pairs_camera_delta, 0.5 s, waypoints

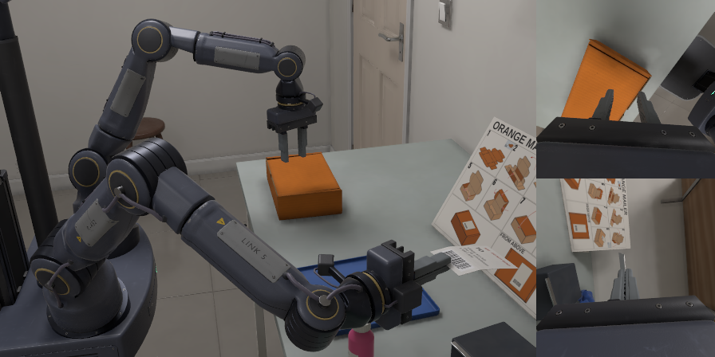R 251 124 918, 85 -26 45, -6 -91 -41, 0. L 61 -59 1510, 6 91 42, -85 27 -46, 39. Base. Camera 733, -6 -91 -42

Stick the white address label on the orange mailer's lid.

R: position x=-63 y=-82 z=+164 rotation rx=+0.4 ry=+3.3 rz=+1.4 grip=-1 | L: position x=+0 y=+0 z=+0 rotation rx=+0.0 ry=+0.0 rz=-0.1 | base forward=+0 left=+0 turn_left=+0.0
